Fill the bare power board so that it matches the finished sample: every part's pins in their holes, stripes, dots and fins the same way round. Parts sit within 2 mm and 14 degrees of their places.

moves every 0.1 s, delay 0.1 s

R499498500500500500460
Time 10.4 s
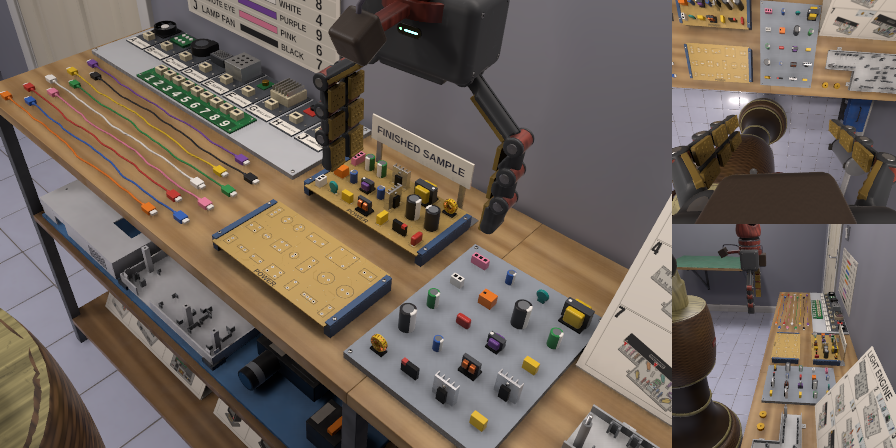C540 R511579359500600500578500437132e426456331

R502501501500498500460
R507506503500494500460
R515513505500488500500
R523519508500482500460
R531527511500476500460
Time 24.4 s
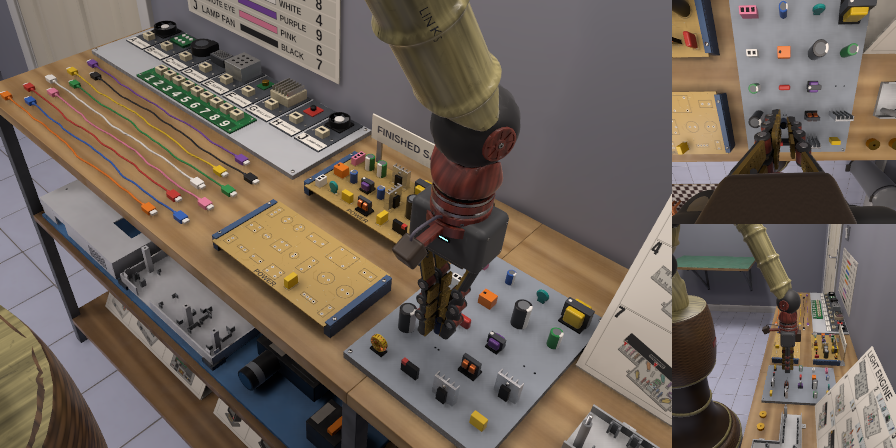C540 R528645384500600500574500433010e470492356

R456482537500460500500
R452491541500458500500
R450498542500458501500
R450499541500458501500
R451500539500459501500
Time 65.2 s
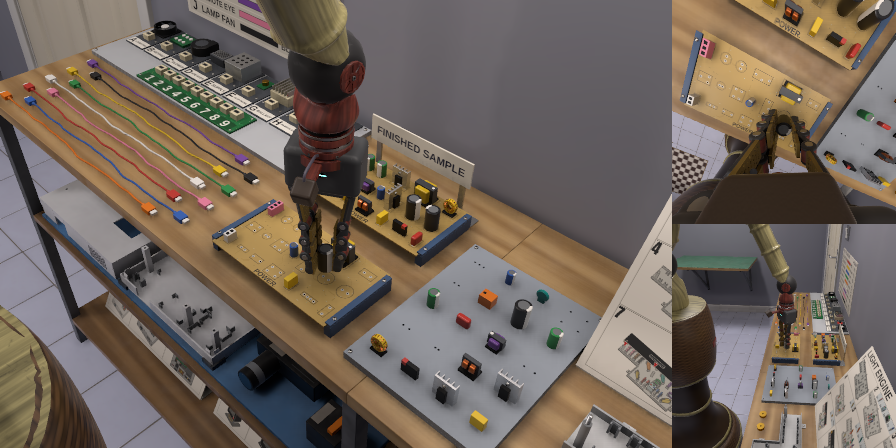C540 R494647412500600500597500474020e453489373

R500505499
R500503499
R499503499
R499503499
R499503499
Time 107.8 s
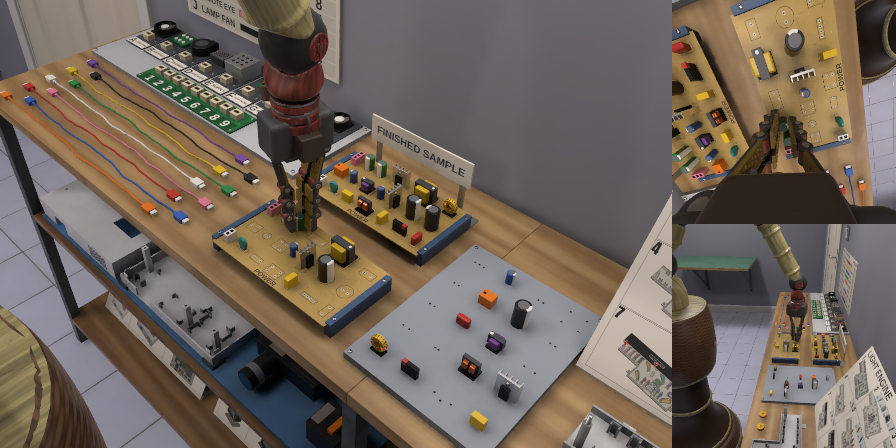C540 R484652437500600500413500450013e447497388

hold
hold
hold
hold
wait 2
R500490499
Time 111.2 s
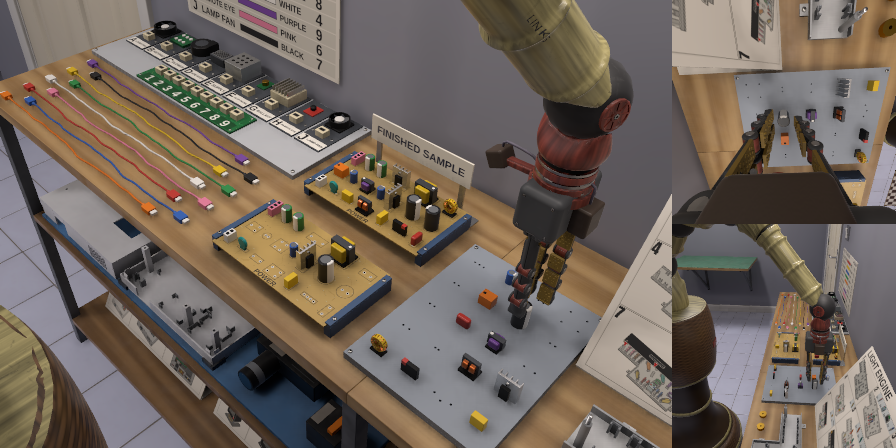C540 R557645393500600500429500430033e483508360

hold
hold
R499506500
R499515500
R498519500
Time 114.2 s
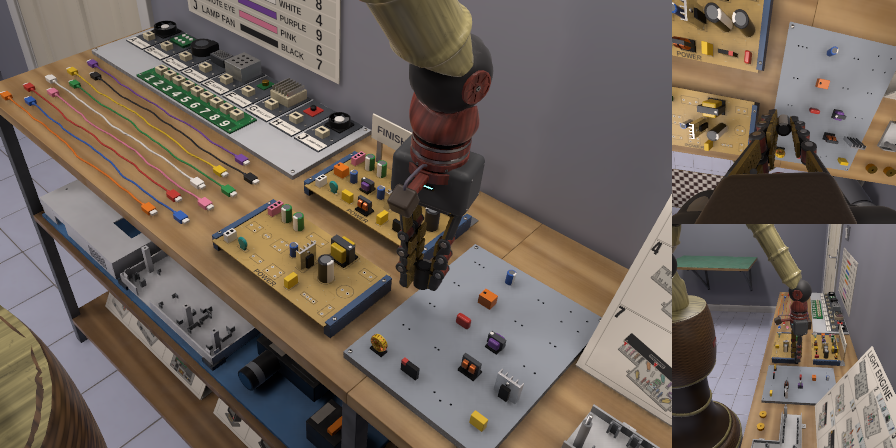C540 R523643400500600500589500454020e466493364

R470498506500457500500
R469499505500457500500
R470498505501457501500
R470499505500457501500
R471502505500455501500
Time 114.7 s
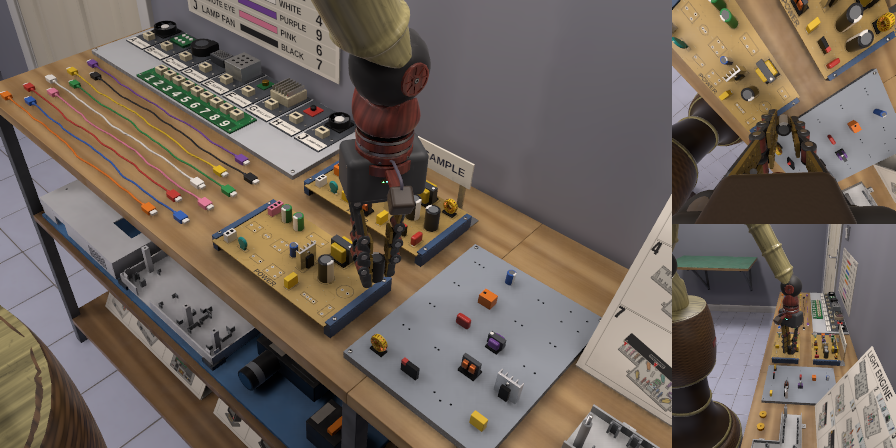C540 R508643404500600500596500528020e459489366

R474505505500456500500
R484507503501471500500
R493508501501488500500
R499506499
hold
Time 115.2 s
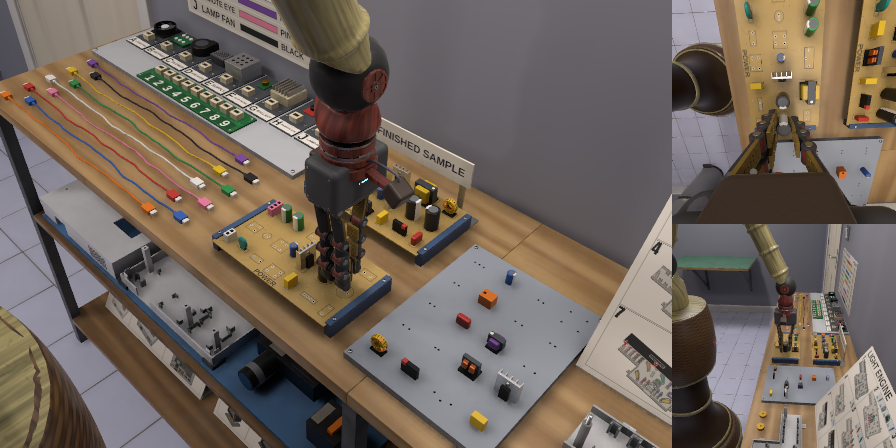C540 R500646406500600500571500571020e455489368

hold
hold
hold
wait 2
R500499499
hold
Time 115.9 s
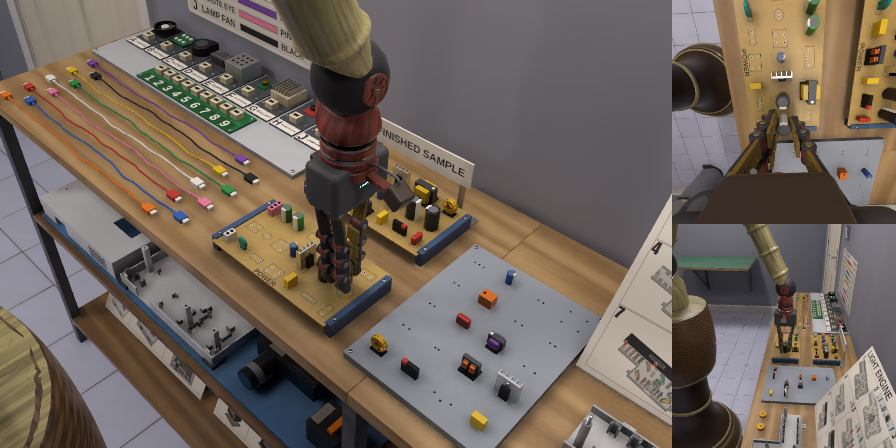C540 R500647406500600500571500571020e456490369

hold
R500498499
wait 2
R500499499
R499502499
R499504499
R499504499
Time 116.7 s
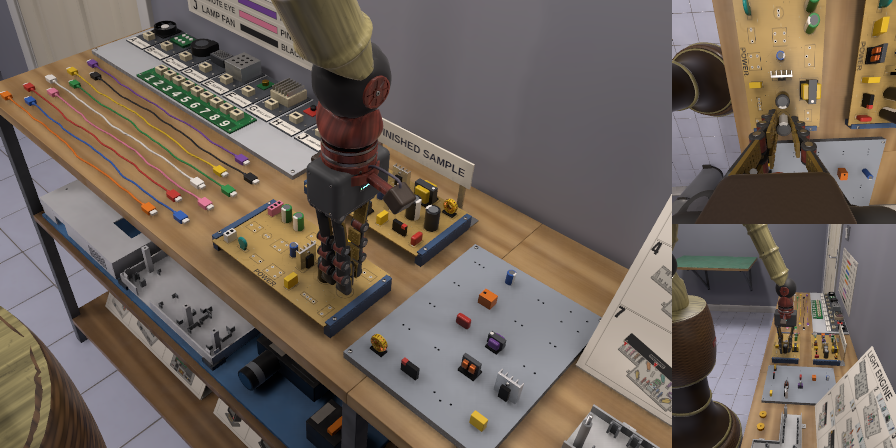C540 R500648405500600500571500571020e456490369

R500503499
R500503499
R500503499
R499503500
R499503499
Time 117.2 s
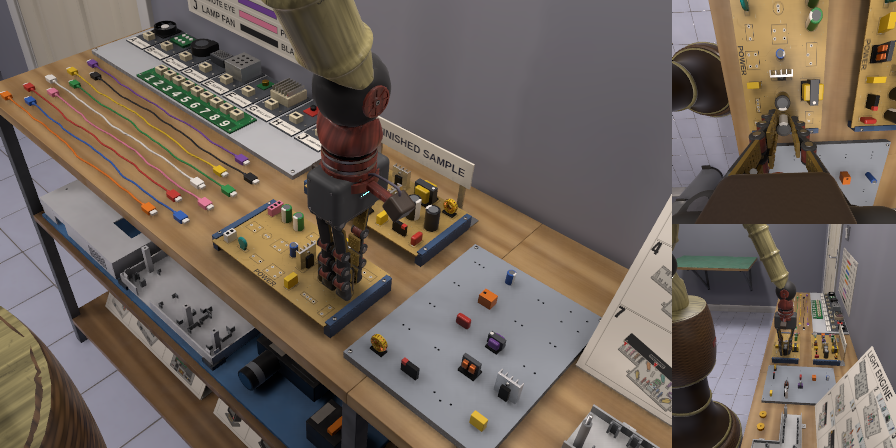C540 R500650405500600500571500571020e457492370

R499503499
hold
R499500499
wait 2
R499499499500500500510
R499498499500500500508
hold
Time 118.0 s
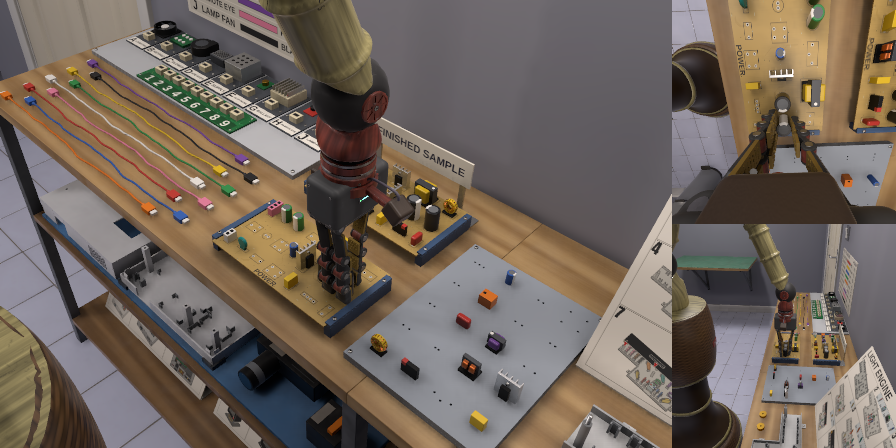C540 R500652405500600500571499571020e458493370

hold
hold
hold
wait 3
R500491500
R500481499
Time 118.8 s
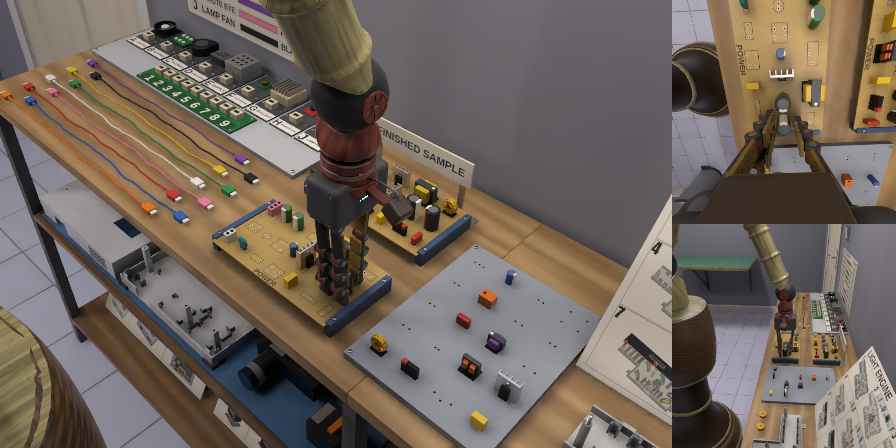C540 R500651405500600500571500571028e458493370

R500469498500500500500
R501461494500500500490
R507455484
R513457471
R519475458
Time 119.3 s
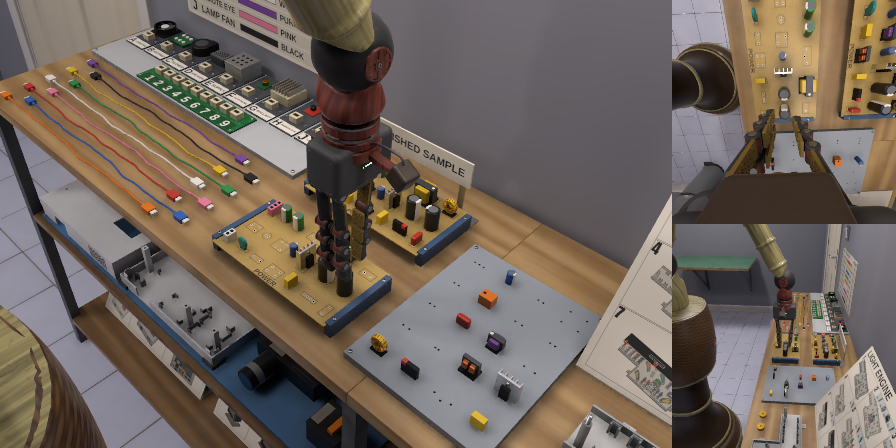C540 R501637403501600500571499571028e452483363

R521498452
R517522459
R512533473
R505535486
R501530494
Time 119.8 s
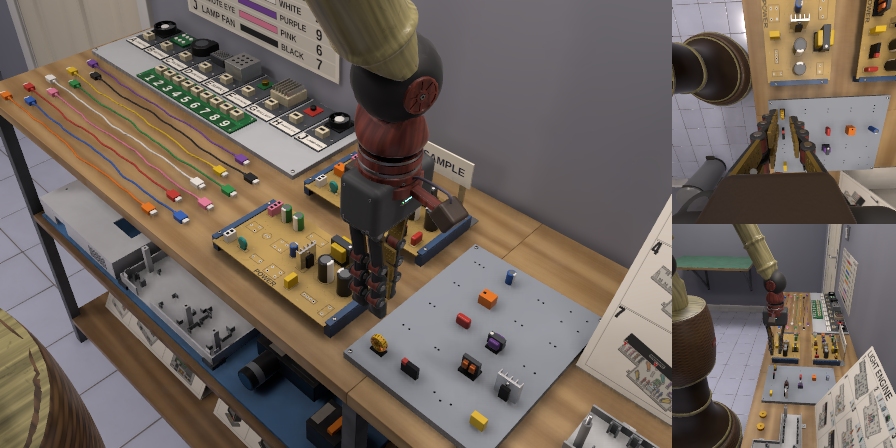C540 R510637384500600501571500571018e457482354

R499522498
R499514499
R499506499
hold
hold
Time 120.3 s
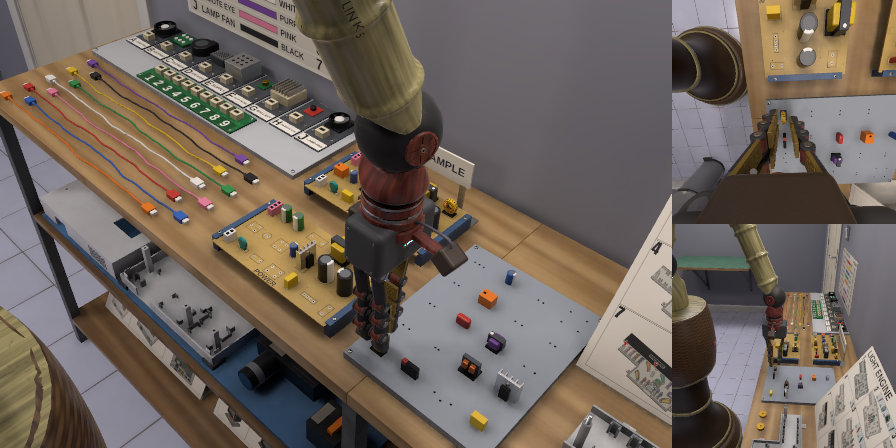C540 R510648382500600500571500571018e463489356

hold
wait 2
R498499500
hold
R498498500
hold
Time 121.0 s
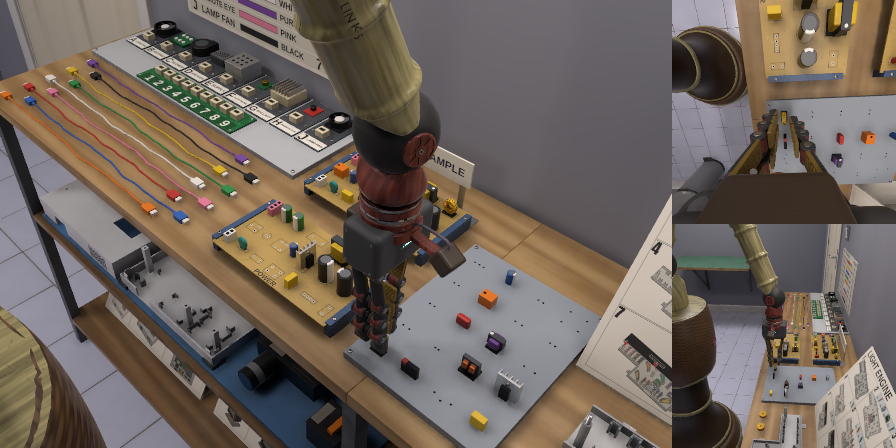C540 R510648382500600500571500571018e462489356

hold
R499505500
R499511500
R499514500
R500511500500500500482
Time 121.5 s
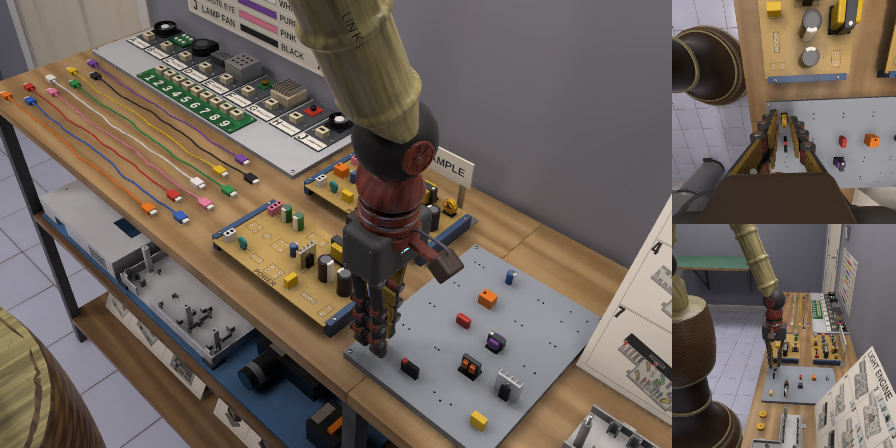C540 R510651382500600500571500571018e464491357

R499507499
R499503499
hold
hold
hold
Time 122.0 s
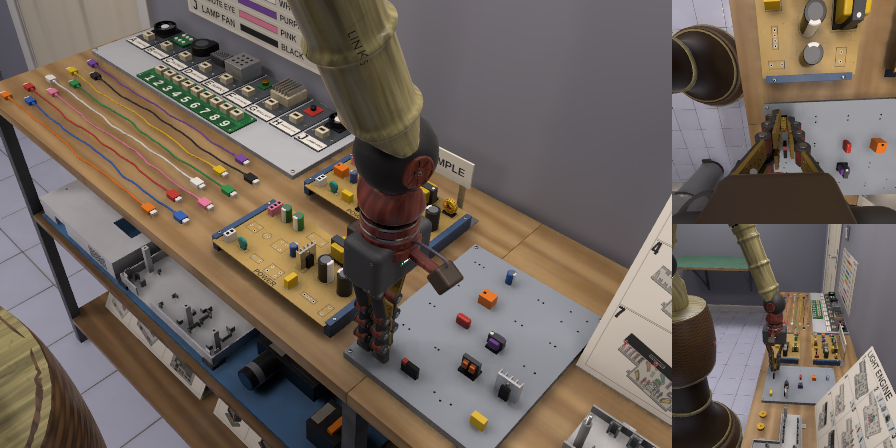C540 R510654382500600500571500571007e466494358

hold
hold
R498497500
R498491500
R499482501
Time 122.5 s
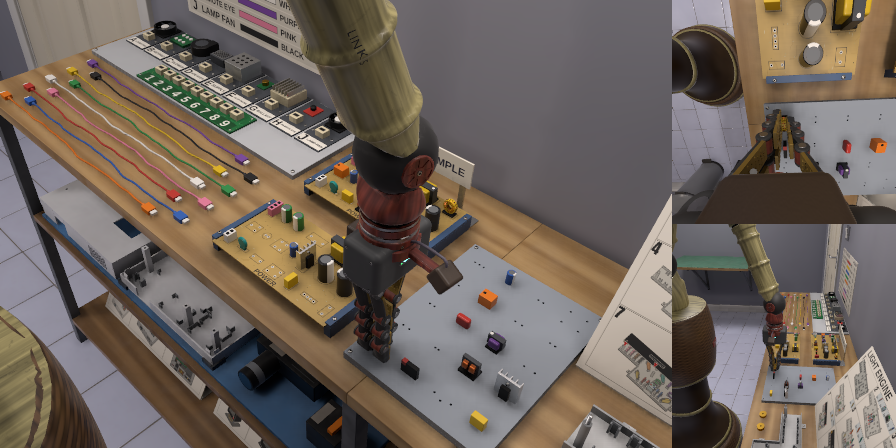C540 R510654382500600500571500571007e465493358

R499473508
R498468519
R496474536
R495483549
R495493553
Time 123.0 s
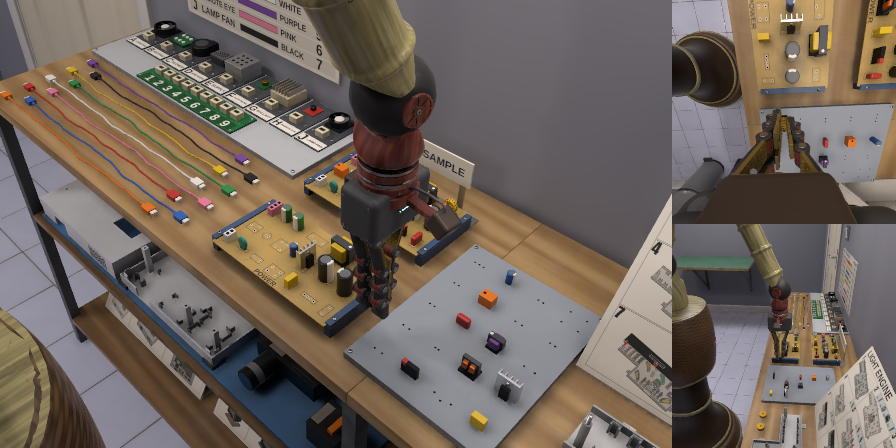C540 R509642392500600500571500570007e459487359

R496499548
R496506537
R497510527
R498512514
R499510504
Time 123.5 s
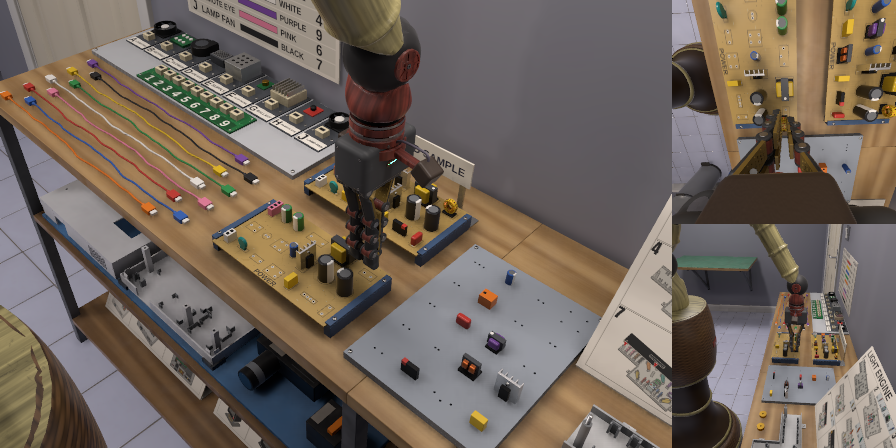C540 R508645413500600499571501571007e458492371

R499506499
hold
hold
hold
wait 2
R500499499
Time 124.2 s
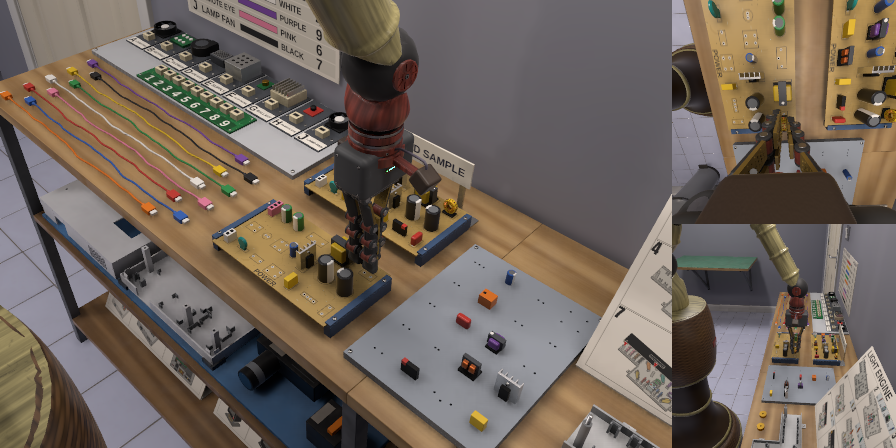C540 R508647413500600500571500571007e459494372

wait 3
R499499499
R499501498
R499504498
R499505499
R500504500
R500503500
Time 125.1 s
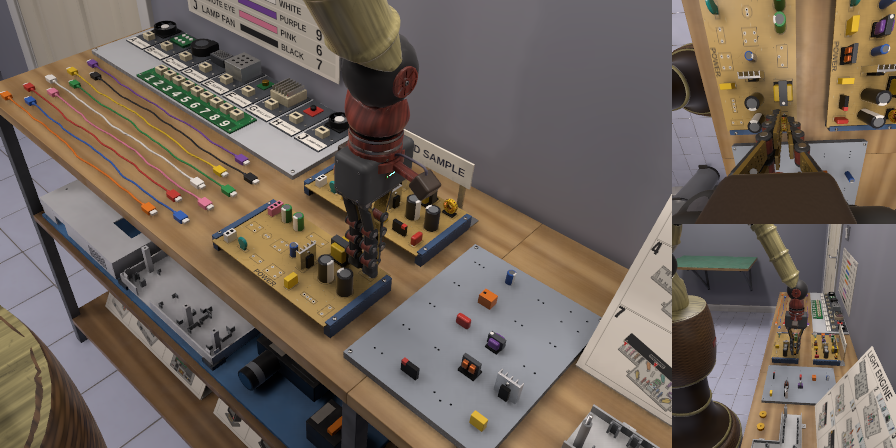C540 R508649413500600500571500571007e460495373

R500502499
R499502499
R499502499
R499503499
R500502499
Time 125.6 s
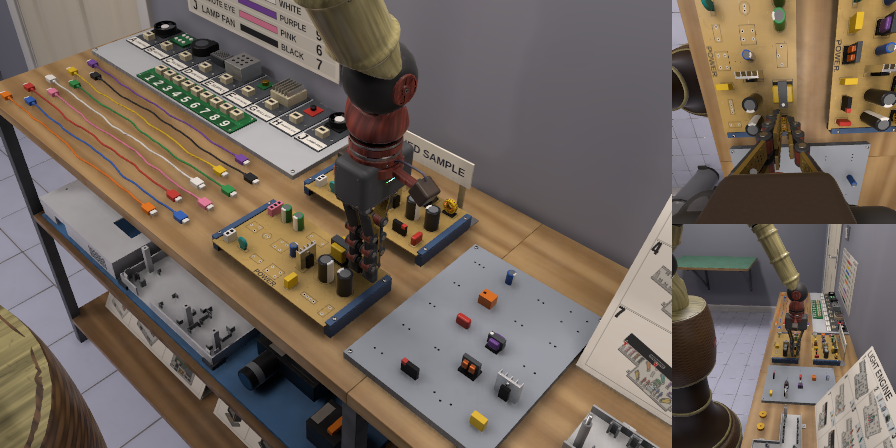C540 R508651413500600500571500571007e461497373

hold
hold
R499499500500500500510
R499498500500500500508
hold
R500498499
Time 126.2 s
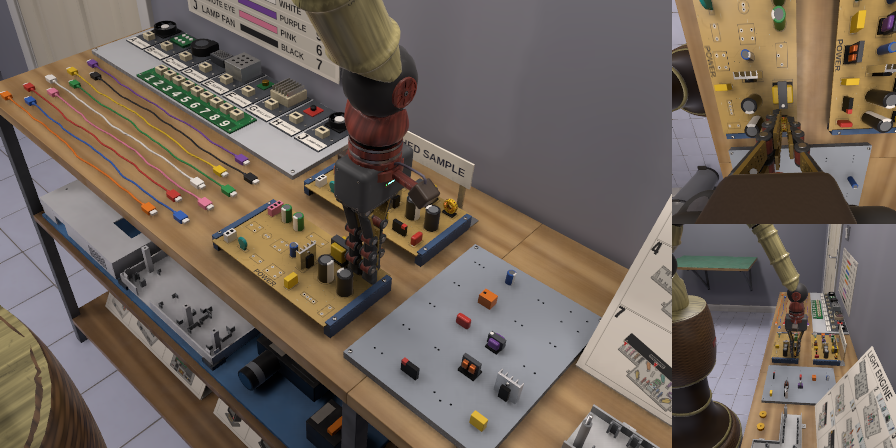C540 R508652413500600500571500571007e461497374

hold
hold
hold
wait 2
R499491499
R500483499
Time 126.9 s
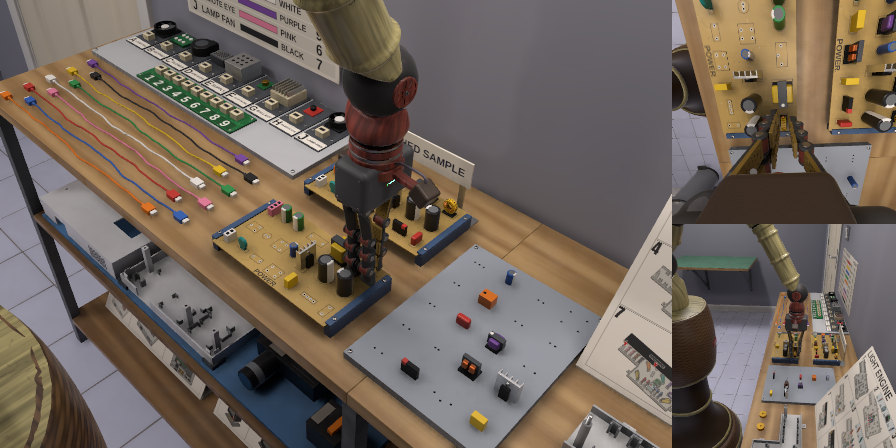C540 R508652413500600500571500571015e461497374

R504474497
R510471492500500500504
R524477482
R539487473
R546496468
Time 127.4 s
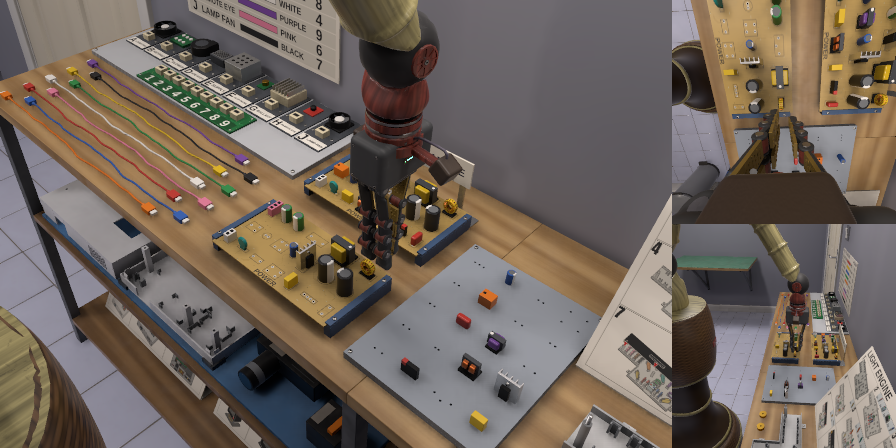C540 R514641408500600500571500571016e460491369

R546501468
R540506472
R533510477
R522515484
R513518489
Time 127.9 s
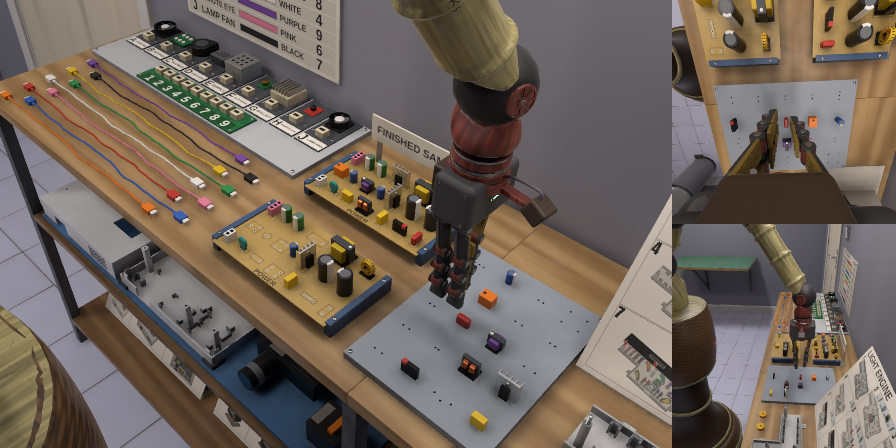C540 R535644394499600500571500571019e472496361

R506516495
R502511498
R499505499
R498501499
hold
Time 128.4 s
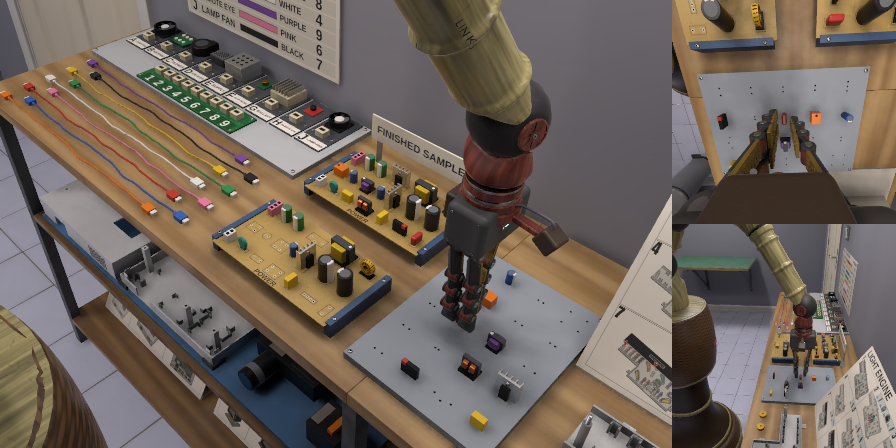C540 R538651392500600500571500571019e476502361

hold
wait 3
R498498501
hold
hold
hold
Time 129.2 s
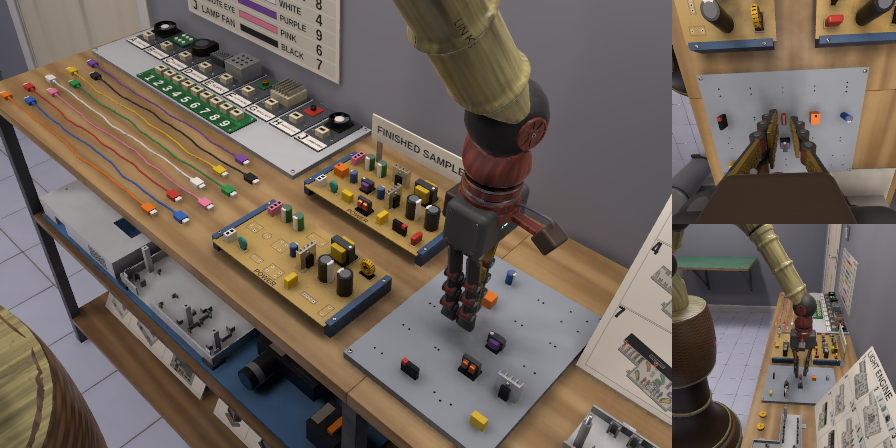C540 R538651393500600500571500571019e476502361

R498504500
R498509500500500500481
R498510500
R500505500
hold
R498499499
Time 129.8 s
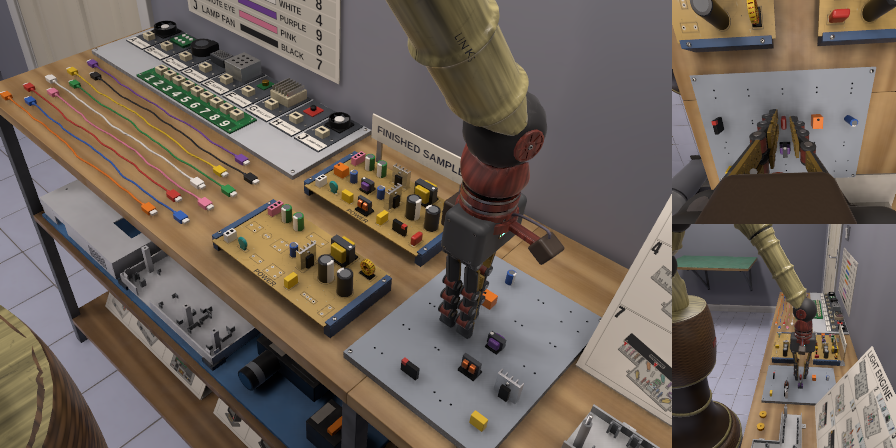C540 R538654393500600500571500571017e477505362

hold
hold
hold
R499491500
R499482500500502500500
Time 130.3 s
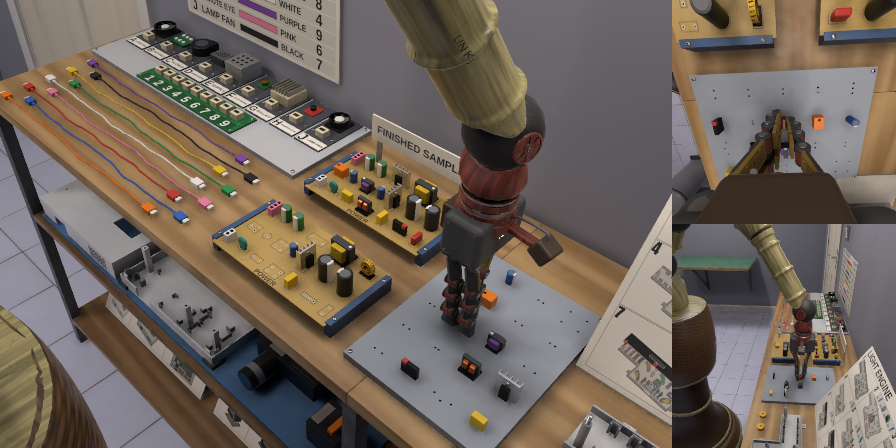C540 R538655393500600500571500571008e477505362

R496471500500514499500
R490464500500528500500
R479461502500537500500
R468463503500541501500
R457473504499542501500
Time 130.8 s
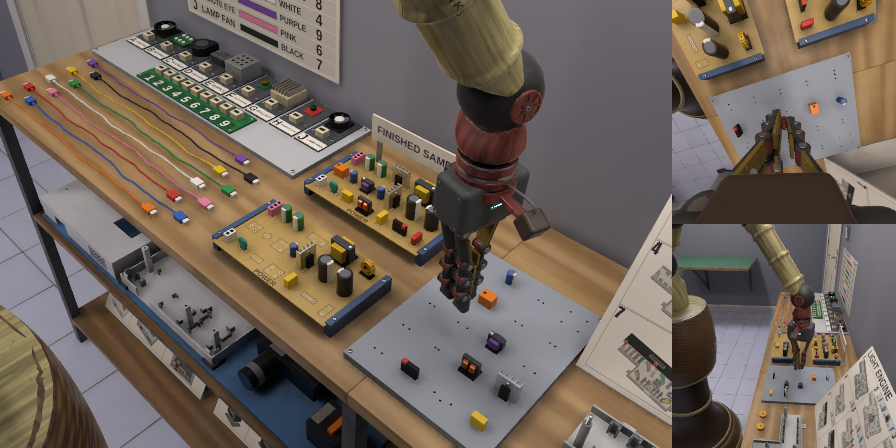C540 R534641393501600501590499544008e470494359

R451482504499542501500
R447492504499542501500
R447496504500542501500
R447498504500542501500
R450500504500541501500
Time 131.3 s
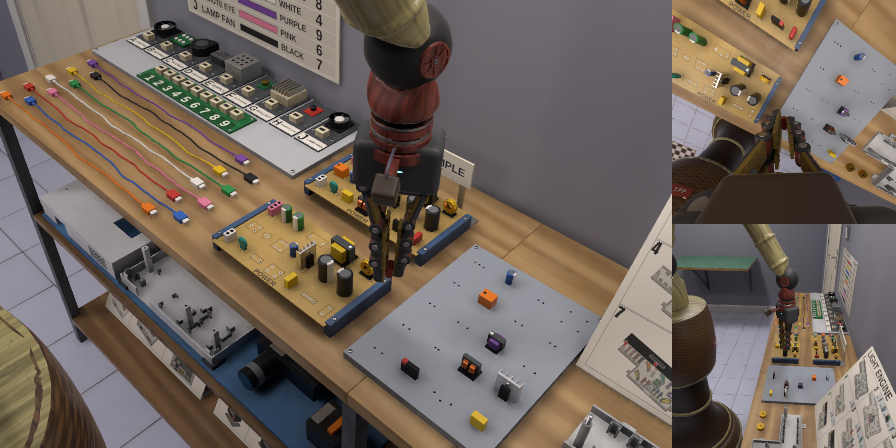C540 R510633395501600500596499472008e455482359

R460511503500533501500e491499509
R474522501501523501500e503509514
R488528500501512501500e511516515
R497527500e512519513
R500519499e510516510
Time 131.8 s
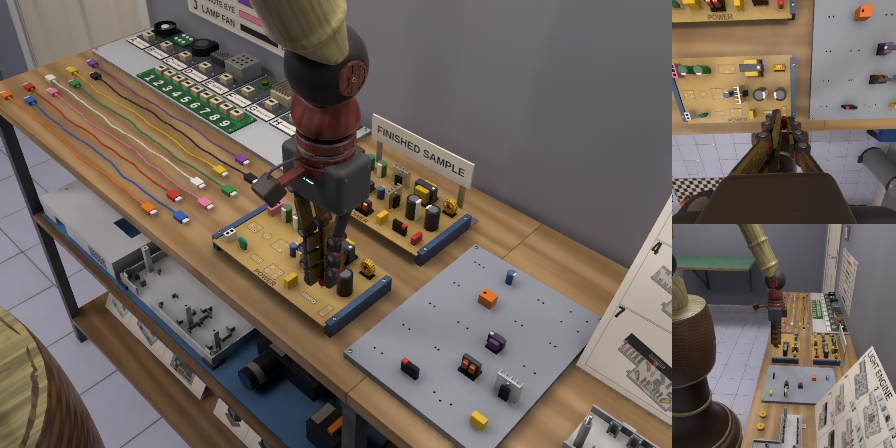C540 R493641397500600500571500429008e451483363

R499512498e508511506
R499504498e504506505
Re502503503
hold
hold
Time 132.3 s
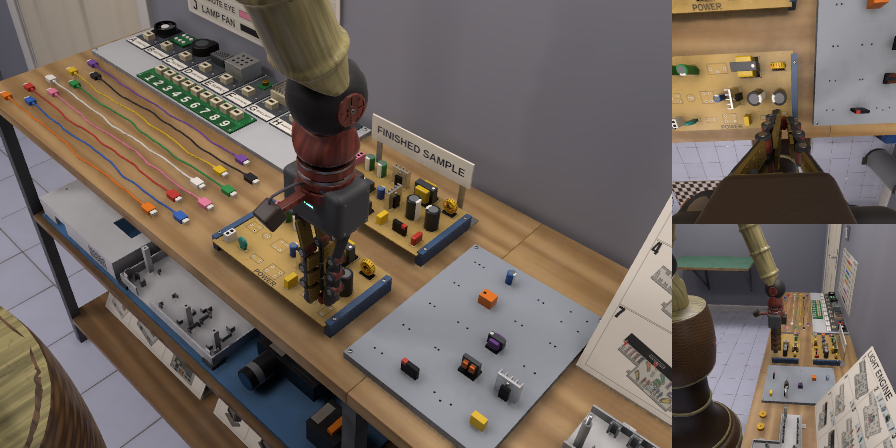C540 R493647397500600500571500429008e454487365

hold
hold
hold
R500499499
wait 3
R500500499
R500502499
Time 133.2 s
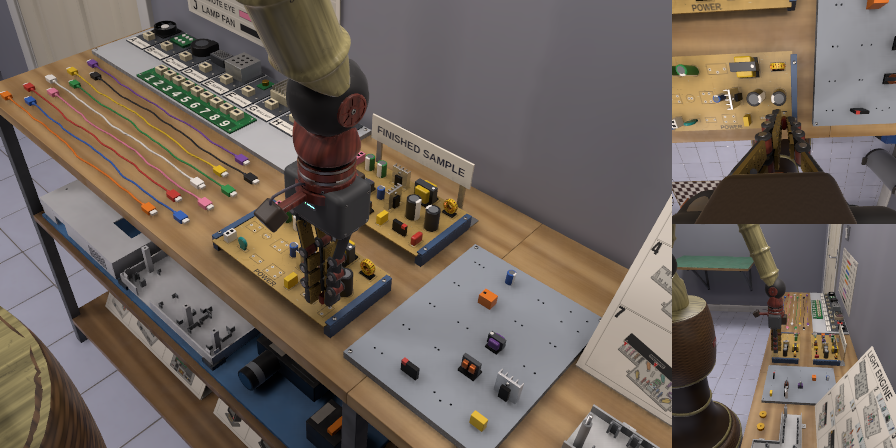C540 R494647397500600500571500429008e454487365

R500504499
R500504499
R499504499
R499503499500500499500
R499503500
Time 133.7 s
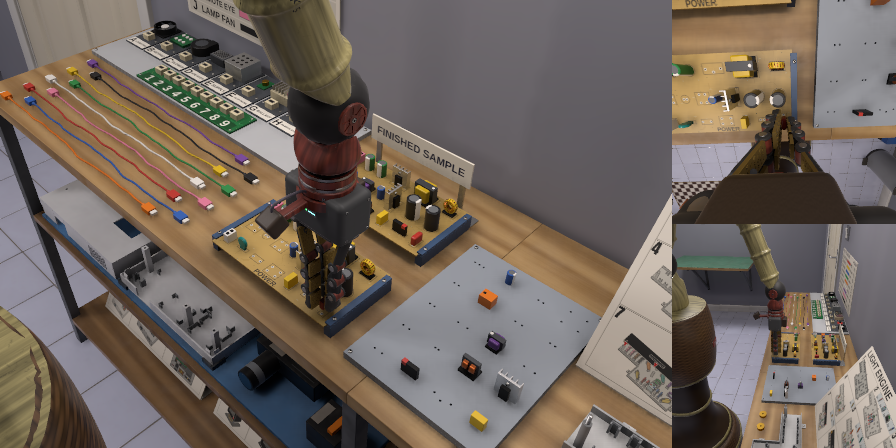C540 R494650397500600500571500429008e455488366

R500503500
R500503499
R500502499
R499501499
hold
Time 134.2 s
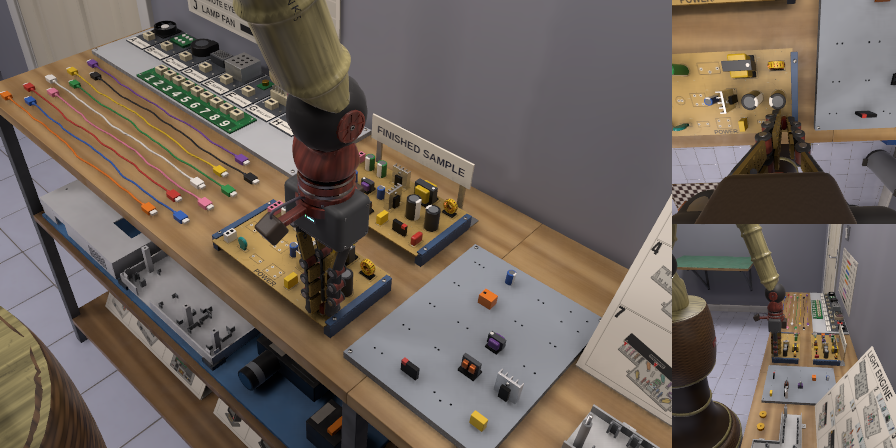C540 R494652397500600500571500429008e456490367

hold
R500499499500500500510
R500498499500500500507
hold
hold
hold
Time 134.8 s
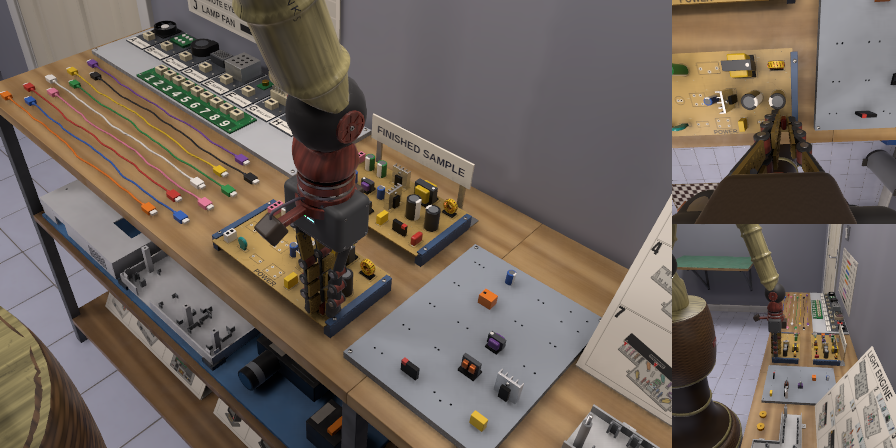C540 R494652397500600500571500429014e456490367

R499498500
hold
hold
hold
R500491499
R500483499
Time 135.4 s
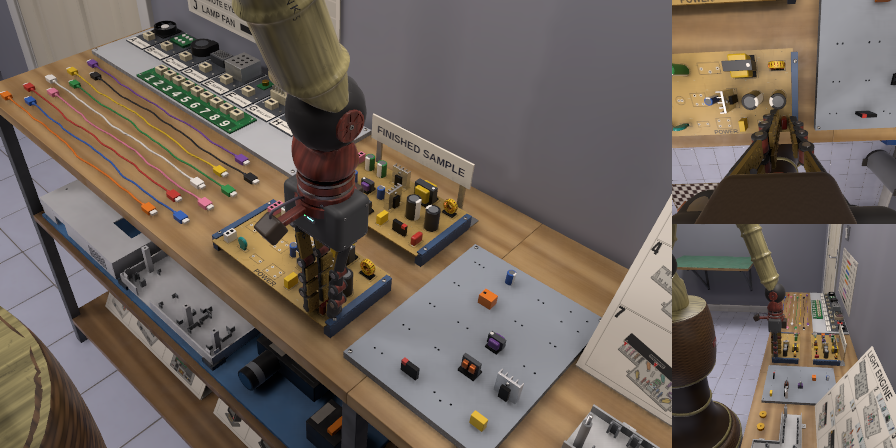C540 R494652397500600500571500429015e456490367

R501472498500503500500
R503468494500508501500
R517472483500520500500
R531482470500531500504
R542492460500539501500
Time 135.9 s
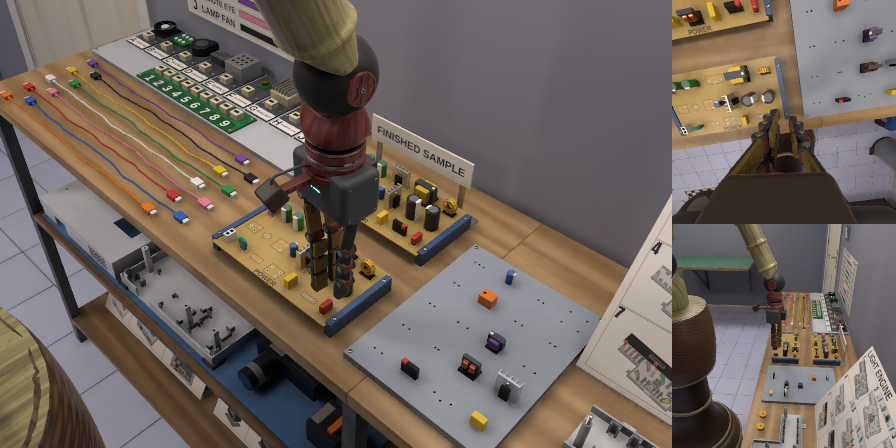C540 R498639392501600500556500417015e452482361

R545497458500541501500
R545500456499542500500
R544500457499542499500
R542502458499541499500
R540505461499539499500
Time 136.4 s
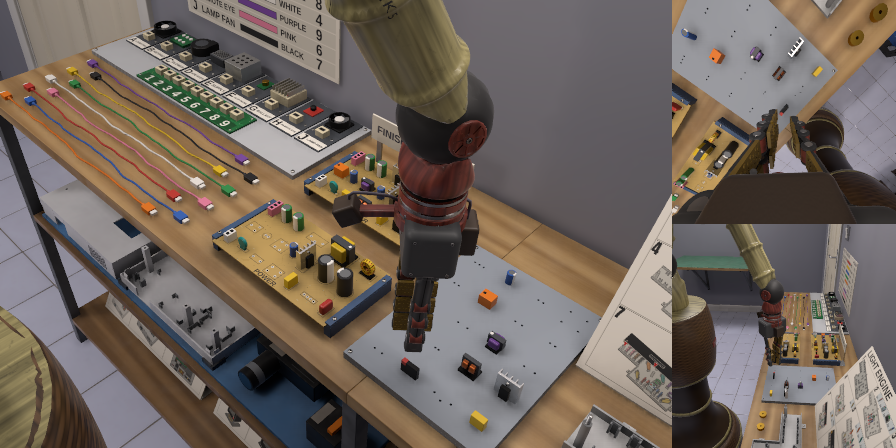C540 R521639371499600501488501401019e463484349

R535510466499535499500
R529514472499530499500
R520518480499525499500
R512519487499520499500
R505516494499514499500
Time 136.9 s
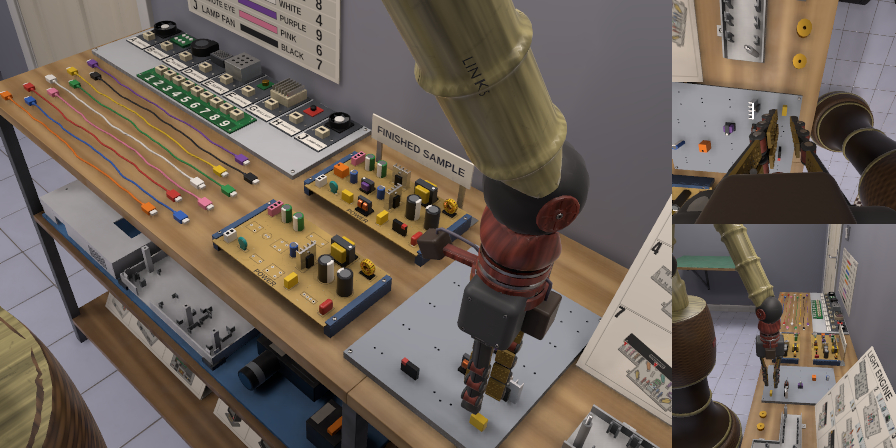C540 R536646357499600500438500422019e474492341

R501511497500509499500
R499505499500505499500
hold
hold
hold
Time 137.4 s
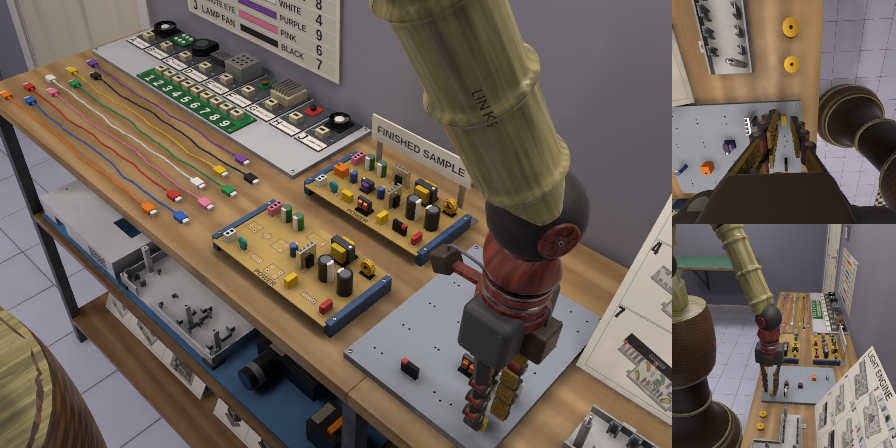C540 R537650355500600500429500430019e477496341

hold
hold
hold
R498498501
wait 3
R499505499
R499510499500500500481
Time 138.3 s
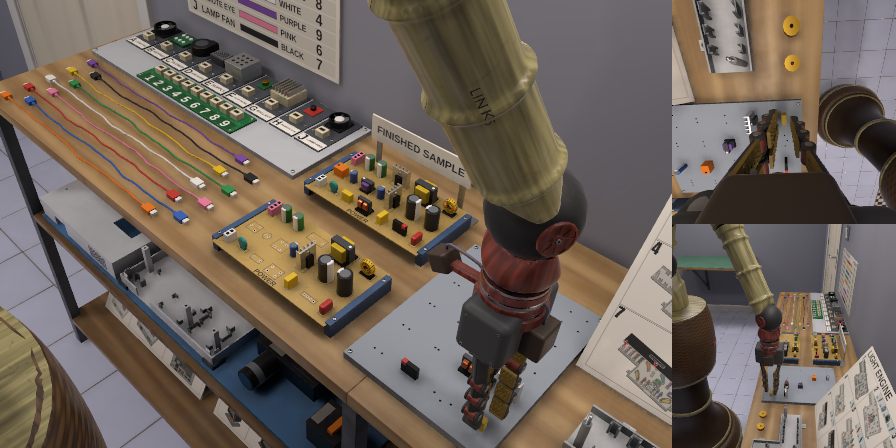C540 R537650356500600500429500429019e477496341

R498511499
R499506500
hold
hold
R499498500
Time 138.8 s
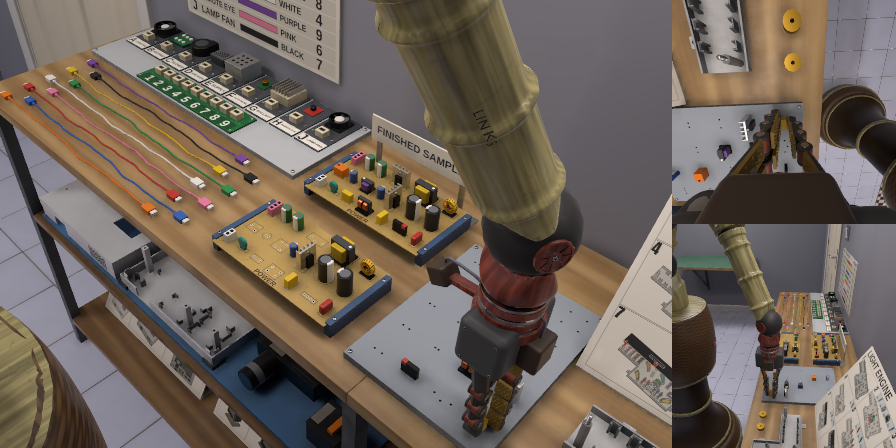C540 R537655356500600500429500429009e479499341

hold
hold
R499491500
R498483501
R492474506
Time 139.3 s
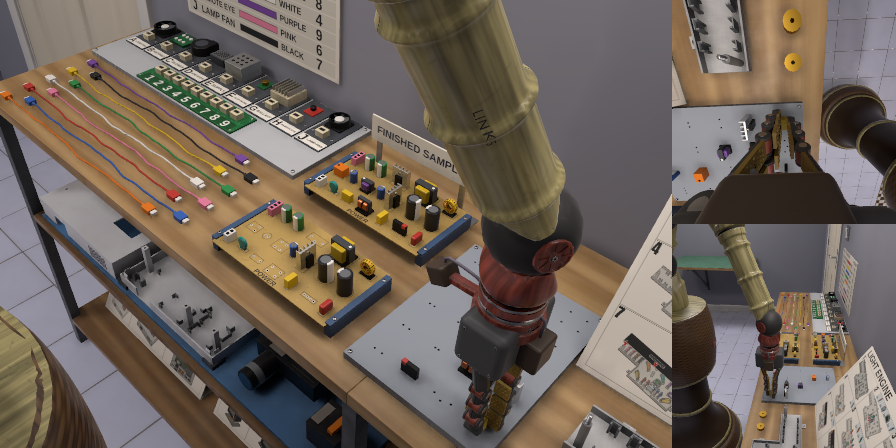C540 R537654356500600500429500429008e479498341

R483471513
R472474525
R463481535
R456489541
R454494543
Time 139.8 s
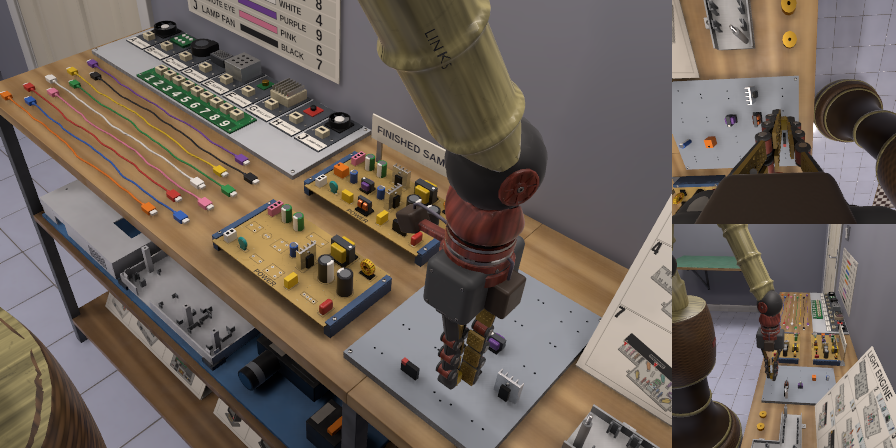C540 R527643365501600500429500430008e468488345

R452497544
R452498544
R451499544
R451499544
R452499545
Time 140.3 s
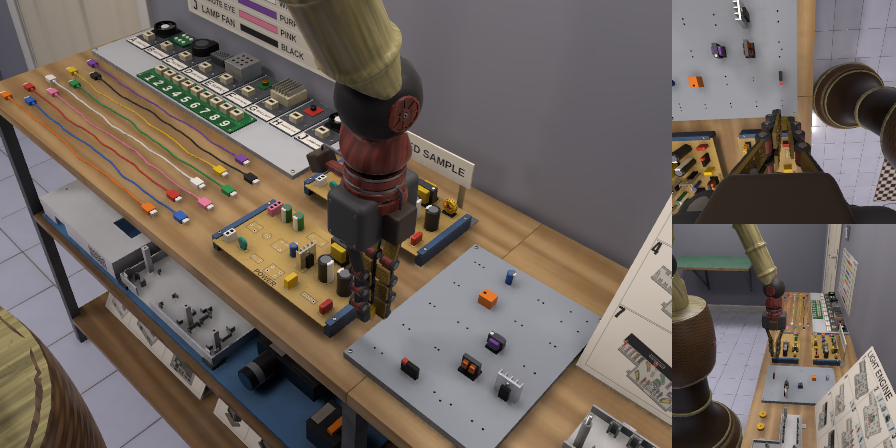C540 R504642387501600499429500429008e456484358

R453499545
R454499543
R457499540
R462500535
R468502530
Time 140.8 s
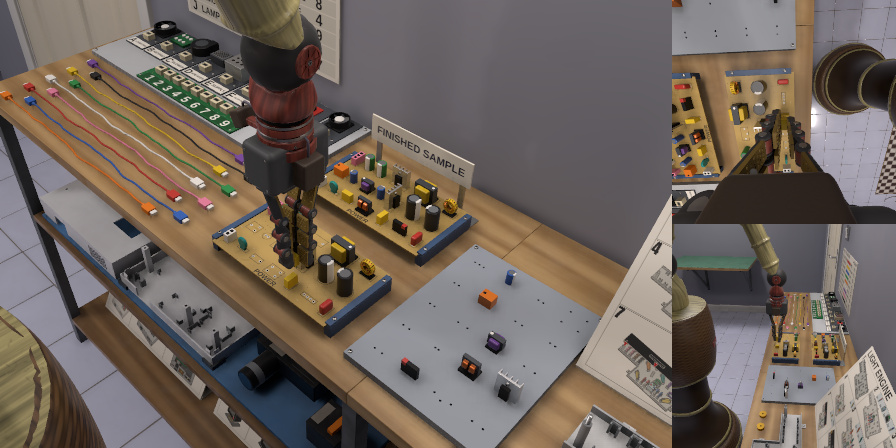C540 R481642410501600499429500429008e443483370

R475507524
R482511517
R490512509
R497510502
R500506499
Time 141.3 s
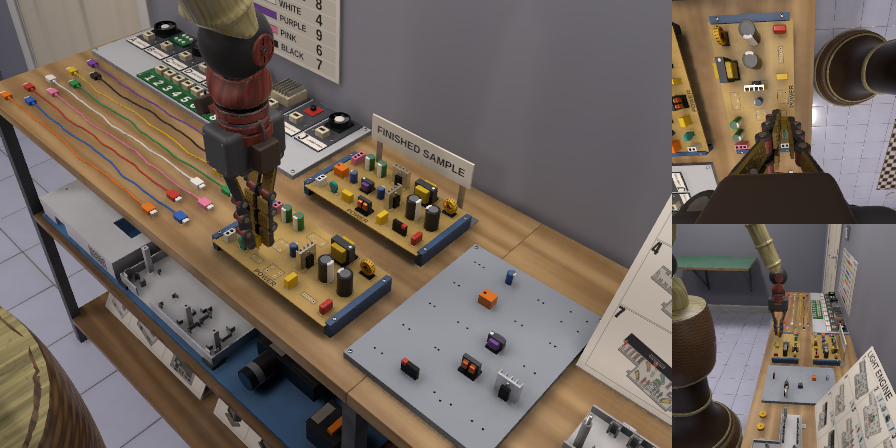C540 R469646421500600500429500429008e438486378

hold
hold
hold
hold
hold
R502498498
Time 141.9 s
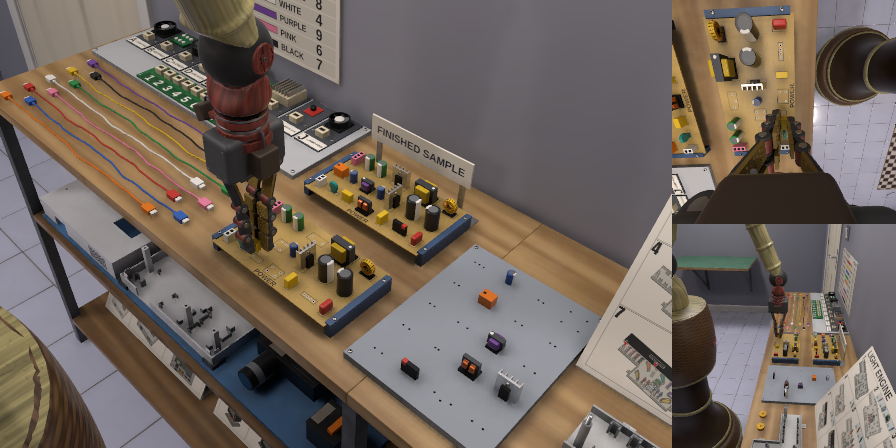C540 R469648422500600500429500429008e439487379

hold
hold
hold
R500499499
R500501499
R500503498
